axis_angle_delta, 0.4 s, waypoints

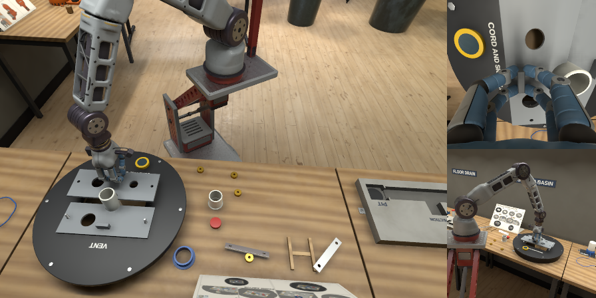R 367 -541 124, 1 0 -100, 83 -56 1, 5, tips 18 -11 145, 18 10 146, -18 10 146, -18 -11 145. Base. Camera 968 -509 836, -55 36 -75, 52 85 3

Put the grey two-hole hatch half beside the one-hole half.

position: 0.1 -0.1 -1.1; rotation: -0.47 -0.88 0.12 2.1; gripper: 0.0; thumb: 0.0 3.1 -2.0; index: 0.0 -4.2 -3.2; middle: 0.0 -4.3 -3.4; ring: 0.0 4.2 -3.0
base: 0.0 0.0 0.0
